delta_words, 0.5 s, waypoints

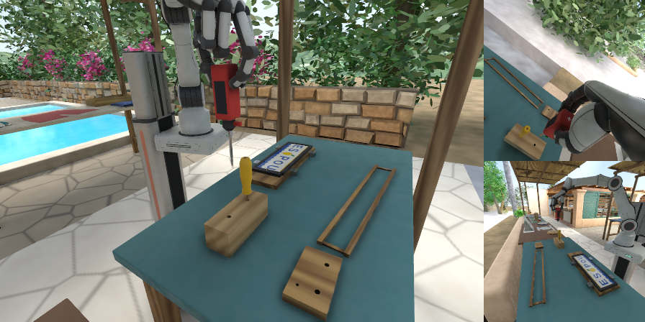R -34 30 497, 3 100 1, 86 -2 -51, 36, tips 21 38 176, 33 95 178, 8 95 177, -14 60 80, -31 59 72. Base. Camera 419, -1 39 92, 100 4 0

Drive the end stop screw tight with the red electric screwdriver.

R right 44 up 13 away 103 tipaway 4 ccw 7 tipright 4 close 15t502528492i498485496m500486495r500502499l501500500 B500500500
